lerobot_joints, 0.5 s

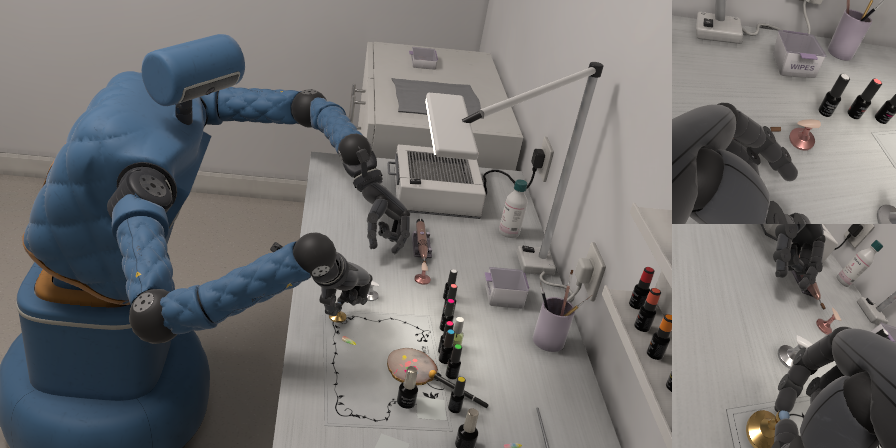R joints 85 73 -28 92 105 -88 -33, 616 -437 26, 3 5 -100, 64 77 5, 0, tips 16 35 107, 25 55 109, 6 44 65, -13 41 58. L joints 125 -5 -85 69 73 -53 103, 701 -232 42, -13 -74 -66, -97 -3 23, 16, tips 17 -24 124, 26 -69 125, 6 -44 75, -13 -41 66. Torso joints 20. Camera 562 -1590 941, 2 85 -53, 100 3 9
{"right_j1.pos": 84.6, "right_j2.pos": 73.4, "right_j3.pos": -28.2, "right_j4.pos": 91.7, "right_j5.pos": 105.3, "right_j6.pos": -87.6, "right_j7.pos": -32.9, "right_grip.pos": 0, "right_thumb_x.pos": 16.4, "right_thumb_y.pos": 35.1, "right_thumb_z.pos": 107.2, "right_index_x.pos": 24.7, "right_index_y.pos": 54.9, "right_index_z.pos": 108.7, "right_middle_x.pos": 5.6, "right_middle_y.pos": 43.8, "right_middle_z.pos": 65.0, "right_ring_x.pos": -13.4, "right_ring_y.pos": 41.4, "right_ring_z.pos": 58.1, "left_j1.pos": 124.5, "left_j2.pos": -4.5, "left_j3.pos": -85.5, "left_j4.pos": 68.5, "left_j5.pos": 73.2, "left_j6.pos": -52.5, "left_j7.pos": 103.0, "left_grip.pos": 16, "left_thumb_x.pos": 17.2, "left_thumb_y.pos": -24.2, "left_thumb_z.pos": 123.7, "left_index_x.pos": 25.5, "left_index_y.pos": -68.8, "left_index_z.pos": 124.7, "left_middle_x.pos": 5.6, "left_middle_y.pos": -43.9, "left_middle_z.pos": 74.6, "left_ring_x.pos": -13.1, "left_ring_y.pos": -40.6, "left_ring_z.pos": 66.5, "t1.pos": 19.9}

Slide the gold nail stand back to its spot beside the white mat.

{"right_j1.pos": 84.0, "right_j2.pos": 73.7, "right_j3.pos": -28.2, "right_j4.pos": 91.7, "right_j5.pos": 105.3, "right_j6.pos": -87.2, "right_j7.pos": -33.3, "right_grip.pos": 0, "right_thumb_x.pos": 17.4, "right_thumb_y.pos": 35.1, "right_thumb_z.pos": 107.2, "right_index_x.pos": 24.7, "right_index_y.pos": 53.9, "right_index_z.pos": 108.6, "right_middle_x.pos": 5.6, "right_middle_y.pos": 43.8, "right_middle_z.pos": 65.8, "right_ring_x.pos": -13.2, "right_ring_y.pos": 40.9, "right_ring_z.pos": 58.3, "left_j1.pos": 124.5, "left_j2.pos": -4.5, "left_j3.pos": -85.5, "left_j4.pos": 68.5, "left_j5.pos": 73.2, "left_j6.pos": -52.5, "left_j7.pos": 103.0, "left_grip.pos": 16, "left_thumb_x.pos": 16.9, "left_thumb_y.pos": -23.7, "left_thumb_z.pos": 123.4, "left_index_x.pos": 25.7, "left_index_y.pos": -69.2, "left_index_z.pos": 124.9, "left_middle_x.pos": 5.6, "left_middle_y.pos": -43.9, "left_middle_z.pos": 74.7, "left_ring_x.pos": -13.1, "left_ring_y.pos": -40.6, "left_ring_z.pos": 66.9, "t1.pos": 19.9}
